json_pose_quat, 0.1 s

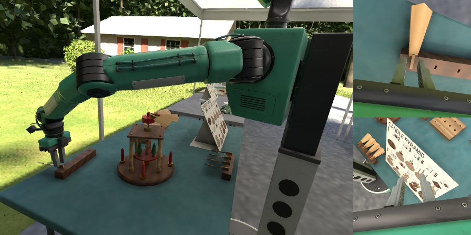R 362 -486 427, 20 59 -78, 95 -32 1, 28. L 673 518 64, -5 -3 -100, 40 -92 1, 22. Base. Camera -106 807 515, 55 -78 -30, -80 -59 8
{"right": {"position": [0.362, -0.486, 0.427], "rotation": [0.190, -0.766, -0.551, -0.270], "gripper": 0.028}, "left": {"position": [0.673, 0.518, 0.064], "rotation": [0.008, 0.978, 0.205, -0.027], "gripper": 0.022}, "base": [0.000, 0.000, 0.000]}

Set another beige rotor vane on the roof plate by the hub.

{"right": {"position": [0.363, -0.485, 0.427]}, "left": {"position": [0.672, 0.516, 0.050], "rotation": [0.009, 0.979, 0.204, -0.025]}}
